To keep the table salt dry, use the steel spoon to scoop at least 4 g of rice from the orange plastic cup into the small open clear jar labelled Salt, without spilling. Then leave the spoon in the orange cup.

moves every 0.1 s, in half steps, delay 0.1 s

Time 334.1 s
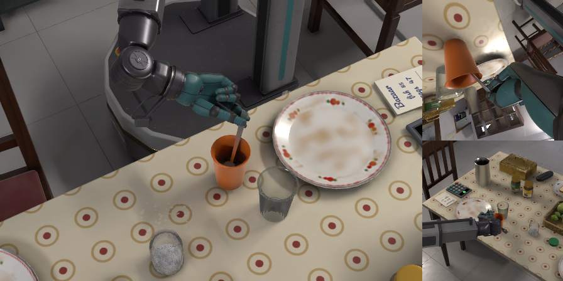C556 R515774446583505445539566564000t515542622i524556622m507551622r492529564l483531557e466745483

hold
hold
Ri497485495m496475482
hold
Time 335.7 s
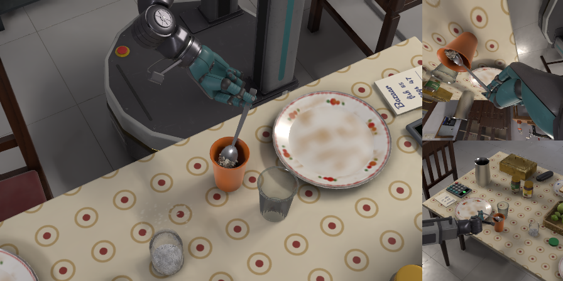C556 R519776461590495456506600502000t515542622i524556621m507551622r492529564l483531557e474744511

R484536531428478524500
R484518517458486514500
R491506506482494507500
hold
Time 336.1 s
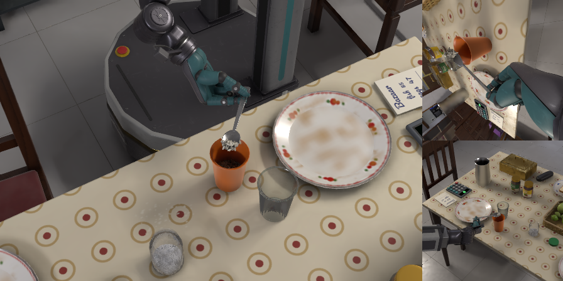C556 R516781466595493469496594466000t515542622i524556621m507551622r492529564l483531557e472751519

hold
hold
hold
hold
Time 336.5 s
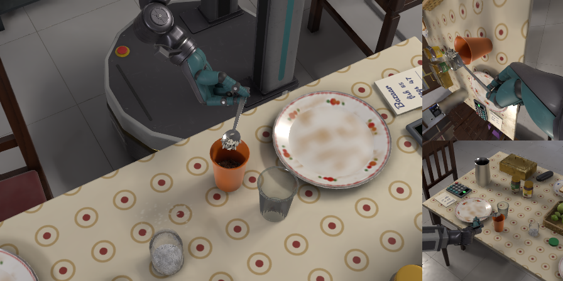C556 R517781466595493469496594465000t515542622i524556621m507551622r492529564l483531557e472751519

hold
hold
hold
hold
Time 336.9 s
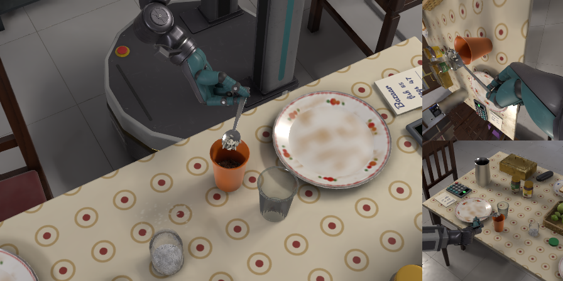C556 R517781466595493469496594465000t515542622i524556621m507551622r492529564l483531557e472751519

hold
hold
hold
hold
